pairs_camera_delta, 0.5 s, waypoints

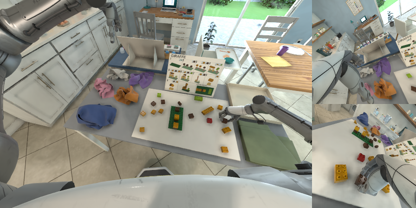R 493 112 777, 0 60 80, -92 -31 23, 28, tips 15 28 135, 26 72 136, 7 73 136, -11 43 71. L -180 -318 494, 0 60 80, 6 80 -59, 104, tips 9 10 133, 25 -112 135, 6 -113 135, -11 -113 131. Base. Camera 724, 0 -59 -80

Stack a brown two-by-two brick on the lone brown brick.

R: position x=-11 y=-16 z=-16 rotation rx=-0.1 ry=-0.2 rz=-0.2 grip=-17 thumb thumb_x=+3 thumb_y=+32 thumb_z=-12 index index_x=-2 index_y=-16 index_z=-5 middle middle_x=-1 middle_y=-14 middle_z=-7 ring ring_x=+0 ring_y=+0 ring_z=-5 | L: position x=+0 y=+0 z=+0 | base forward=+0 left=+0 turn_left=+0.0
